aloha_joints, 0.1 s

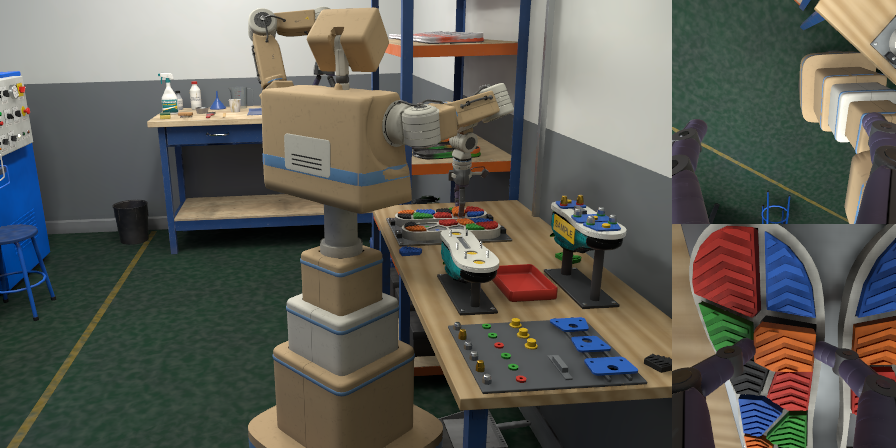R joints 100 8 -115 83 -60 7 -58, 446 -96 59, 10 11 -99, -70 -70 -15, 46, tips 0 -31 146, 0 31 146. L joints -3 147 30 108 -83 59 -139, 286 373 385, 0 0 -100, 0 -100 0, 126, tips 0 75 146, 0 -74 147. Torso joints 485. Base. Camera -1219 -1316 649, 64 70 -30, 73 -68 -2
[-0.058, 2.560, 0.529, 1.886, -1.444, 1.026, -2.423, 1.00, 0.000, 0.075, 0.146, 0.000, -0.074, 0.147, 1.746, 0.137, -2.005, 1.449, -1.046, 0.121, -1.016, 0.36, 0.000, -0.031, 0.146, 0.000, 0.031, 0.146, 0.485, 0.000, 0.000, 0.000]

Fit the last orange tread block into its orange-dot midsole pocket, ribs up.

[-0.059, 2.559, 0.530, 1.889, -1.443, 1.024, -2.420, 1.00, 0.000, 0.075, 0.146, 0.000, -0.074, 0.147, 1.750, 0.140, -2.015, 1.455, -1.036, 0.123, -1.012, 0.25, 0.000, -0.022, 0.144, 0.000, 0.018, 0.143, 0.486, 0.000, 0.000, 0.000]
